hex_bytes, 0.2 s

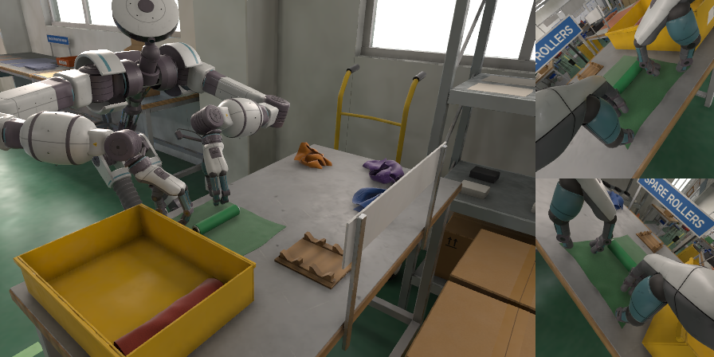R -278 588 993, 0 100 0, 97 0 -26, 39, tips 21 28 153, 30 88 155, 6 88 154. L -168 585 1126, 0 100 0, -43 0 90, 40, tips 21 -28 153, 30 -88 155, 6 -89 154. Base. Camera 1465, 0 42 91, 100 -1 0

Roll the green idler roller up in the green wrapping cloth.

8007FD80A800800800AAA8008008008008008008008008008037FC80D800800800A99800800800800800800800800800800800800
